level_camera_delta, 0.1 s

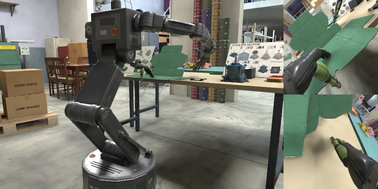R 465 147 1730, 3 100 -7, -28 7 96, 30, tips 56 104 75, 27 144 97, 5 153 102, -18 145 98, -40 123 85. L 40 189 1727, 23 96 16, -79 28 -55, 96, tips 15 12 123, 21 -106 124, 4 -106 125, -12 -106 122, -28 -104 102. Base. Camera 968, 0 18 98, 100 1 0

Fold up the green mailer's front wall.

R500500500500500500503t512489507i499494507m500496505r500501499l500499500 L497513500496500505500t500499501i500499500m501507503l499500500 B500500500
